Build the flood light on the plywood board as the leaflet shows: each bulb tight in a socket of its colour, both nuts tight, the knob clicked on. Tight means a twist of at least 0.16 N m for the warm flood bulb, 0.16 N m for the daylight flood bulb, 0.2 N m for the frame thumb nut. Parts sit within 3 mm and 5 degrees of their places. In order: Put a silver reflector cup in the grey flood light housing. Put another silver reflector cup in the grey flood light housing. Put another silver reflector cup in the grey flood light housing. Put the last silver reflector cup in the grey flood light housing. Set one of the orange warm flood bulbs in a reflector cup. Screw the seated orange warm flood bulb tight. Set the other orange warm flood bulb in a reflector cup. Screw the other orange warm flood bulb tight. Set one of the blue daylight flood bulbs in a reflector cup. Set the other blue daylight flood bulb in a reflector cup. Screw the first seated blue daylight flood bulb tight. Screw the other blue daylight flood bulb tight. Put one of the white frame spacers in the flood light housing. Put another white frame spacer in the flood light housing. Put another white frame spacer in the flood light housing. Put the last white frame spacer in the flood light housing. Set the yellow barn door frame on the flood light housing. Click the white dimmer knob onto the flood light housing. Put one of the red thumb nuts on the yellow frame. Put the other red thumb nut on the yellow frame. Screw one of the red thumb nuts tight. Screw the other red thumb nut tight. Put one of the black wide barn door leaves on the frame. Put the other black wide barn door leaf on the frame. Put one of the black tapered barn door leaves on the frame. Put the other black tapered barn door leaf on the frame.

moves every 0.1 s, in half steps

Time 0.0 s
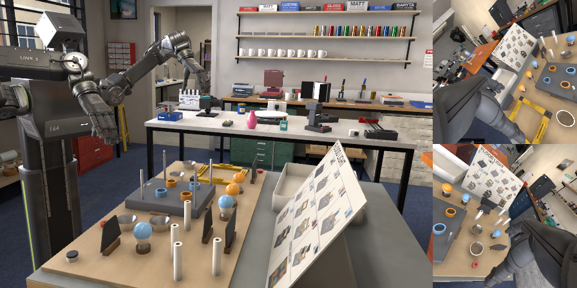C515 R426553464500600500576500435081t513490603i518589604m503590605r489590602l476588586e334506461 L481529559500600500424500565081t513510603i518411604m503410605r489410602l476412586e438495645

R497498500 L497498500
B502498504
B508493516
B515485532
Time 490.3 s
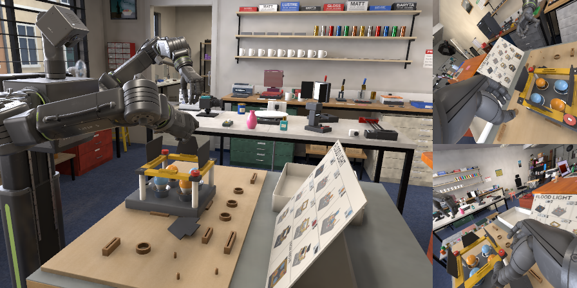C515 R475545447473560575595502532033t512508593i513571593m505537563r492534556l482533550e394537417 L479536529500600498436501577019t513476605i520445605m505445605r491466555l482467549e435494618

R504516504460484479500
R504518504461484477500 L497500503503500500500
R503520506460484476500e503478503
R500522506460482476500e499476501
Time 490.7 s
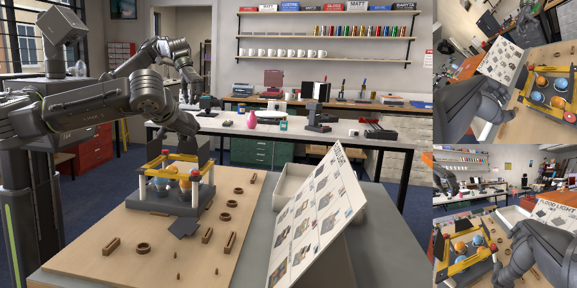C515 R477549447475579557591499541033t512508593i513571593m505537563r492534556l482533550e395534418 L479536530500600500435500576019t513476605i520445605m505445605r491466555l482467549e435493618

R500522506460482476500
R500526506461484477500
R500534506461484477500
R500548506461484477500
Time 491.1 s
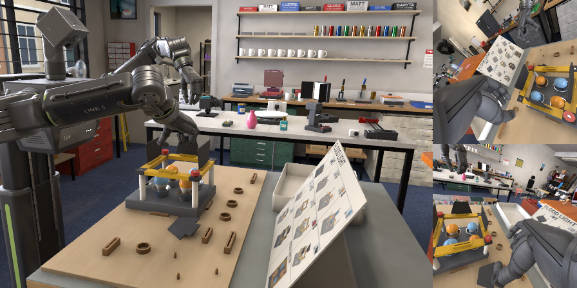C515 R477553447482591538587497549033t512508593i513571593m505537563r492534556l482533550e393532417 L479536530500600500435500576019t513476605i520445605m505445605r491466555l482467549e435494617

R499564504461482477500
R497588506460482479500
R496604507462484479500
R496598507468486481500
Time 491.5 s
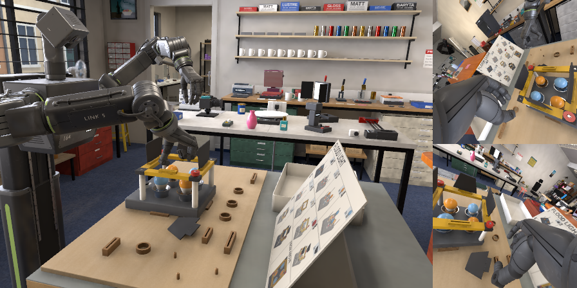C515 R478567447493599512581499559033t512508593i513571593m505537563r492534556l482533550e391535416 L479536530500600500435500576019t513476605i520445605m505445605r491466555l482467549e435494617

R496578504475490485500
R496550504484494491500
R496528504491496495500
hold
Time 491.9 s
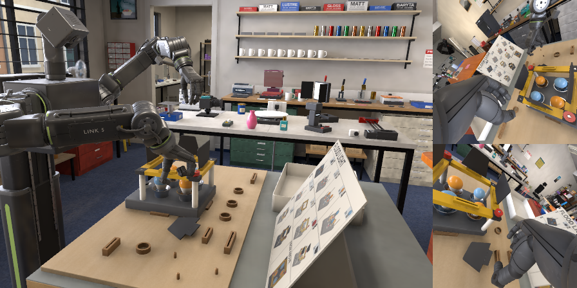C515 R478578447499600501578500563033t512508593i513571593m505537563r492534556l482533550e389539414 L479536530500600500435500576019t513476605i520445605m505445605r491466555l482467549e435494617

hold
R497498500499500499500
hold
hold
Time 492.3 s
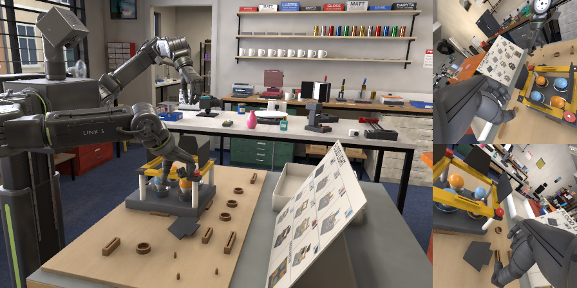C515 R477579447500600500577500563033t512508593i513571593m505537563r492534556l482533550e388539414 L479536530500600500435500576019t513476605i520445605m505445605r491466555l482467549e435494617

R499498501
hold
hold
R500498503 L499500504
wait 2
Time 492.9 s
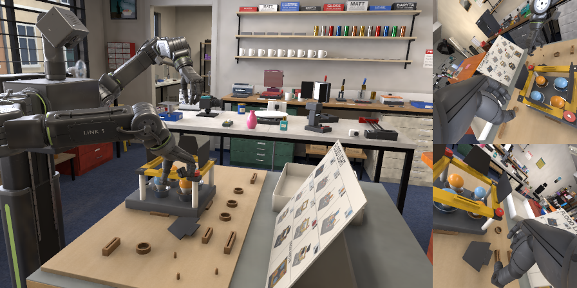C515 R478579447500600500577500563033t512508593i513571593m505537563r492534556l482533550e389539414 L479536530500600500435500576019t513476605i520445605m505445605r491466555l482467549e435494618

hold
hold
R500512500504494496500t500498501i500502502
R506528497508490488500
R510550493515482481500t500498501
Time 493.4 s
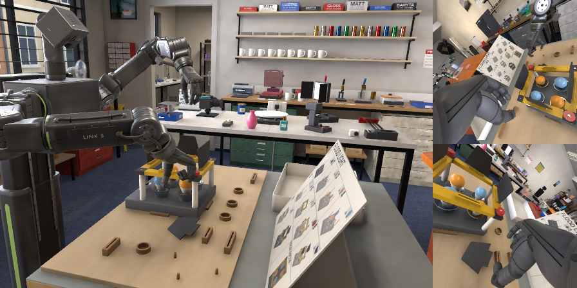C515 R479581447504600503575495566036t512507593i513573595m505537563r492534556l482533550e389541414 L479536530500600500435500576019t513476605i520445605m505445605r491466555l482467549e435494618

R512564490519476474500
R515572487522472468500
R517578488523472467500
R518584492522476471500
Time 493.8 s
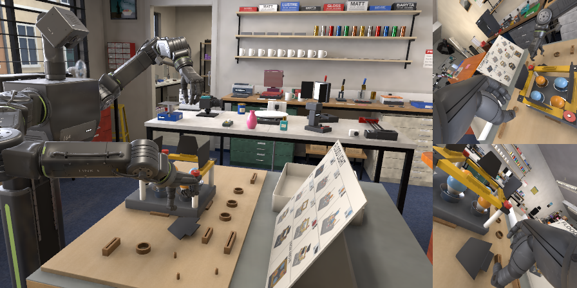C515 R482593446518597517561475575036t512506594i513573595m505537563r492534556l482533550e388551415 L479536530500600500435500576019t513476605i520445605m505445605r491466555l482467549e435494618

R520586499518480475500e522566526
R517574505511486483500
R513556509
R507536510
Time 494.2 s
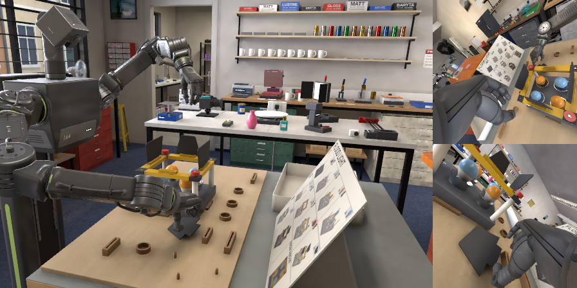C515 R485604446525593525553465577036t512506594i513573595m505537563r492534556l482533550e391560418 L480536530500600500435500576019t513476605i520445605m505445605r491466555l482467549e435494618

R504520507
hold
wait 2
R497498503
hold
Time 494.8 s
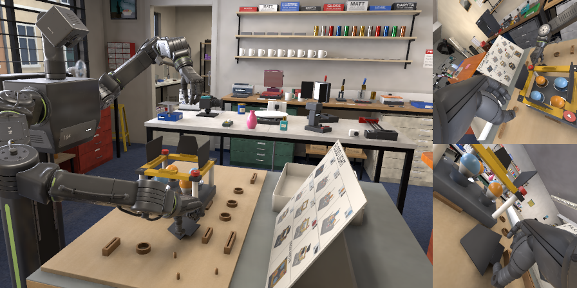C515 R486607447526593525552465578036t512506594i513573595m505537563r492534556l482533550e392562419 L479536530500600500435500576019t513476605i520445605m505445605r491466555l482467549e435494618

hold
R497504503499502501500t500501500i500498500
R499512504496504502500t500506500i500494499m500500498r500500499l500500499
R500520506493506502500t500501501i500498500m500500499l500499500
R502524507493506502500t500506500i500494499m500500498l500500499
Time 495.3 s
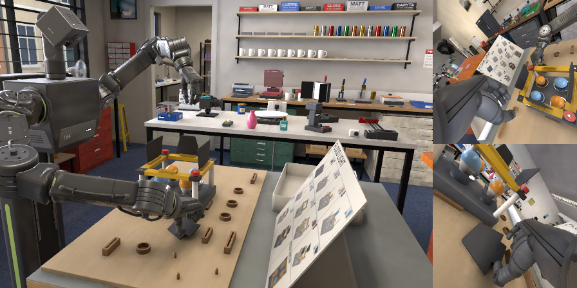C515 R486608447525594524554466577032t512509594i513569594m505537562r492534555l482533549e392562419 L479536530500600500435500576019t513476605i520445605m505445605r491466555l482467549e435494618

R502522507496506502500t501510499i501491498m500500497r500500497l500500498
R503520506t501513498i502488497l501500498
R503514506m500500497l501500498
R502510504t500491499i499510500m500500503r500500502l500500502
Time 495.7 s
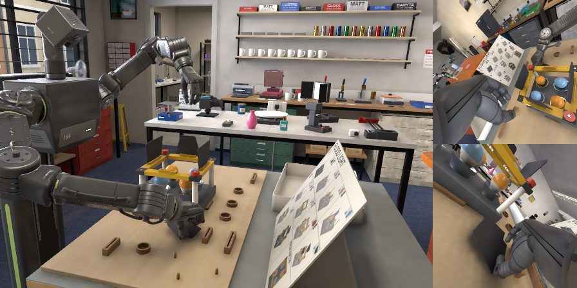C515 R487612448525595521556468576015t513520592i514558592m505537559r492534552l483533547e392563420 L479536530500600500435500576019t513476605i520445605m505445605r491466555l482467549e435494618

Rt500485500r500500502l500500502
R500506503t500482500
Rt501485500r500500501l500500501
Rt502486499r500500501
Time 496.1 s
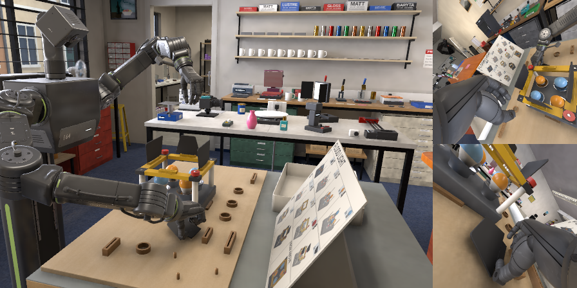C515 R487612448525595520556469577032t512509592i513571593m505537562r492534555l482533549e393563421 L479536531500600500435500576019t513476605i520445605m505445605r491466555l482467549e435494618

Rt502491499
Rt502499500
R496502499
Rt502500500
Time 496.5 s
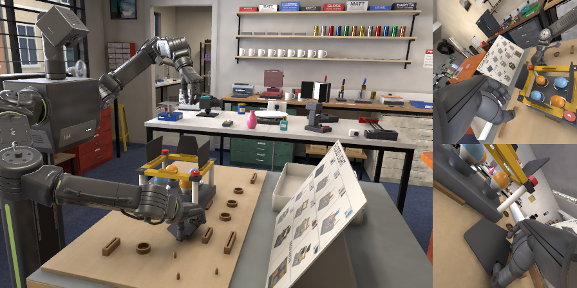C515 R487613448525595520556469576036t513505592i513571593m505537562r492534555l482533550e393564421 L479536530500600500435500576019t513476605i520445605m505445605r491466555l482467549e435494618

Rt500507499i500495499
hold
Rt500507499
Ri501496499
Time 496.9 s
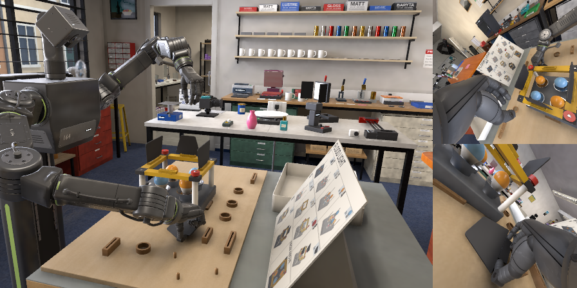C515 R487614448525595520556469576029t513511591i513567592m505537562r492534555l482533550e392564421 L479536530500600500435500576019t513476605i520445605m505445605r491466555l482467549e435494618

Rt500499500
Rt500504500i501493498m500500498r500500498l500500499
Rt500510499i501489497m500500497l501500498
Rt501512499i502489497r500500497
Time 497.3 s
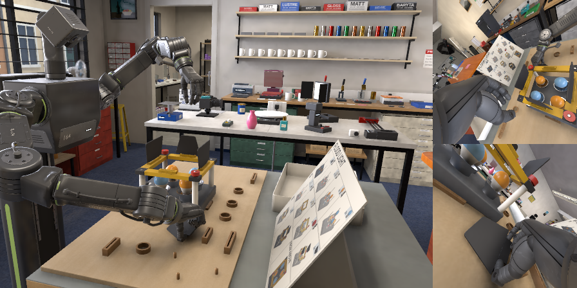C515 R487614448525595521556468576027t513511591i513564591m505537560r492534554l482533549e392564421 L479536530500600500435500576019t513476605i520445605m505445605r491466555l482467549e435494618

Rt501514497i502487497m500500497l501500498
Rm500500497r500500498l500500498
Rr500500498l500500498
Ri502487496m500500497r500500498l500500498
hold
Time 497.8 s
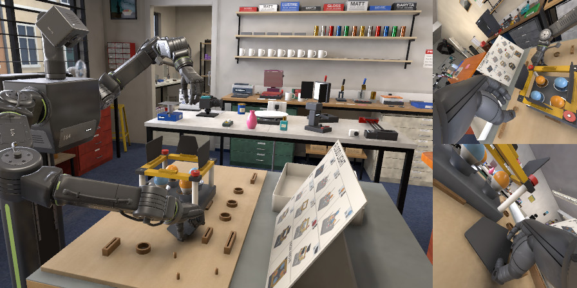C515 R487614448525595521556468576026t513513591i514564592m505537556r492534551l482533546e392564421 L479536530500600500435500576019t513476605i520445605m505445605r491466555l482467549e435494618

Rm500500498r500500498l500501498
Rm500500498r500500498
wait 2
R497496500m500501499r500501499l500501499
R497494500
R496490499
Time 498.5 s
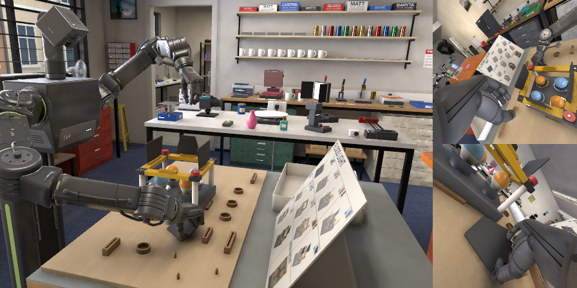C515 R487613448525595521556468576026t513513591i514564592m505538553r492534548l482535543e392564420 L479536530500600500435500576019t513476605i520445605m505445605r491466555l482467549e435494618

R496486499
R494478500t502512497r499501499
R494472500
R496466502
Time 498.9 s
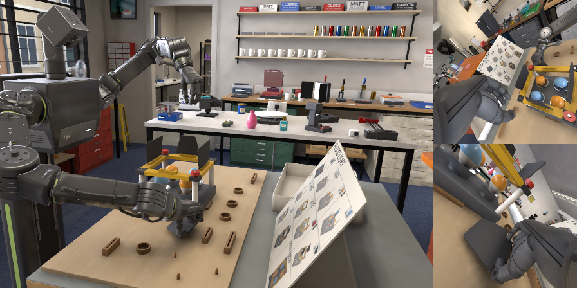C515 R486610448525595520556468576026t514513591i514564592m505538553r491535547l482535543e391562420 L479536530500600500435500576019t513476605i520445605m505445605r491466555l482467549e435494618

R497466500
R497470500
R497476500
R499482501e504486498
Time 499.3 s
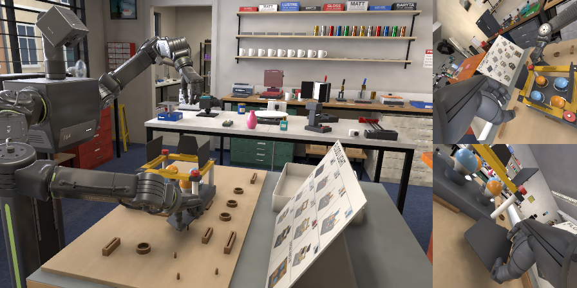C515 R486606447525595520556468576026t515513591i514564592m505538553r491535547l482535543e391560418 L479536530500600500435500576019t513476605i520445605m505445605r491466555l482467549e435494618

hold
hold
hold
hold
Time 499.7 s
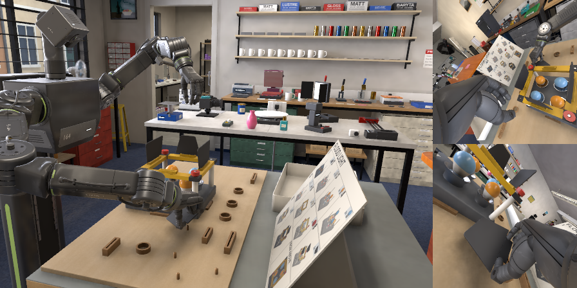C515 R486605447525595520556468576026t515513591i514564592m505538553r491535547l482535543e391559418 L479536530500600500435500576019t513476605i520445605m505445605r491466555l482467549e435494618

R496484502504502504500 L497498503500498500500t500502500i500499500m500499500
R493470502512508511500
R489450503520512516500
R487438505526516522500 L497498497499500499500
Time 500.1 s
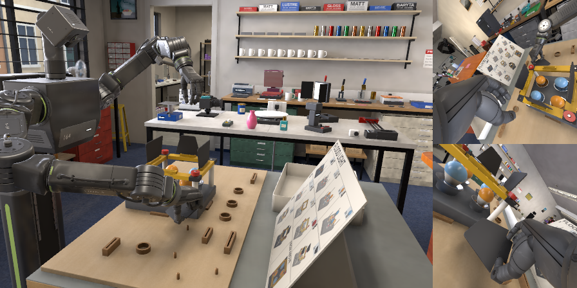C515 R485600448520594526562467571026t515513591i514564592m505538553r491535547l482535543e391557418 L479536530500600500435500576022t513478605i520444605m505444605r491466555l482467549e435494618

R486430503531518526500 L497496483496508499500
R486432503532520527500 L496492466490516499500
R487438502534522529500 L495486444484526499500
R489444503532520527500 L495482427479532499500
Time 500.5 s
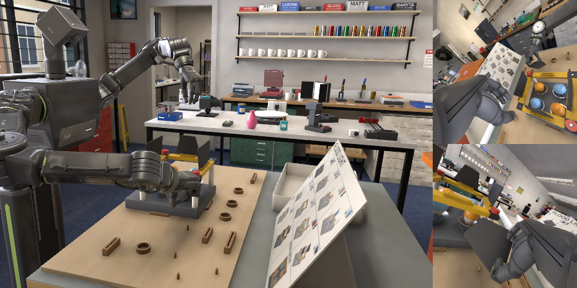C515 R483590448511591539573466559026t515513591i514564592m505538553r491535547l482535543e389554416 L479535525500600496441503580022t513478605i520444605m505444605r491466555l482467549e437495616

R487448502532520527500 L494480415474536498500
R487450502533520526500 L493480411474538498500
R487454502533520526500t499512497r500501500e493484493 L493478411473540497500e542534449
R487456505533520526500 L494478410473540497500e542538443
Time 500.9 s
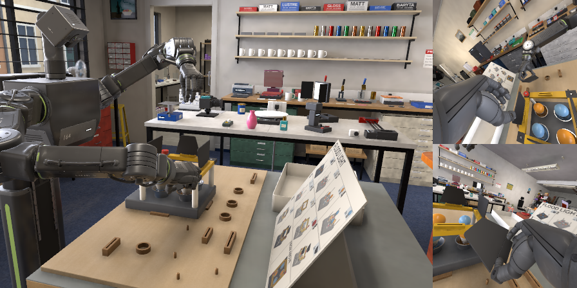C515 R481580449502582557586469542026t514513591i514565592m505538553r491536547l482535543e387551415 L479531508499598481462517591022t513478605i520444605m505444605r491466555l482467549e444500609

R486458503532520527500 L494478410472538498500e543544439
R486460503534520529500 L494480410473538500500e543550433
R489460503534520529500 L494482407473538500500e540552425
R489460503533520526500 L495486405474536498500
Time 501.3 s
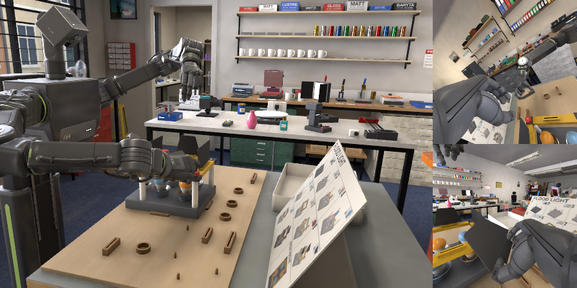C515 R479574450497572570593477528026t513513591i514565592m505538553r491536547l482535543e385549413 L478528494495595470480529594022t513478605i520444605m505444605r491466555l482467549e451506598

R487460505533520526500 L495492405477530498500
R486460503533520526500 L494500407482524499500
R485462505532520527500 L493508411487516499500
R486460503532520527500 L493516417490510499500
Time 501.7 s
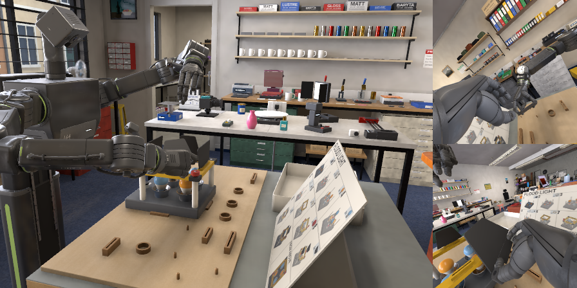C515 R477567450496555584599490511026t513513591i514565592m505538553r491536547l482535543e382548412 L478528476489591461496539592022t513478605i520444605m505444605r491466555l482467549e455514583

R486462506532520527500 L493520422
R486462506532520527500 L493524428496502499500e494516424
R488468508528518523500 L494522439
R490474505522514518500 L495516452
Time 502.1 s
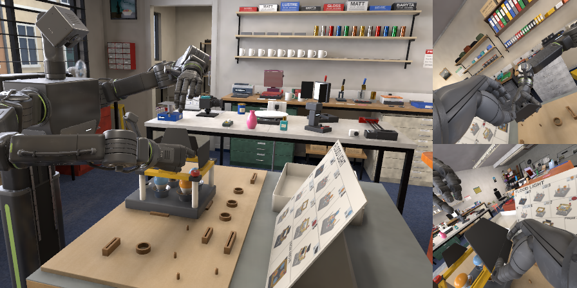C515 R475561451498541591600502501026t513513591i514565592m505538553r491536547l482535543e378546410 L477532465489591459497541591022t513478605i520444605m505444605r491466555l482467549e455517571

R493482504515508511500 L496510469
R494488503509504505500
L498502496
hold
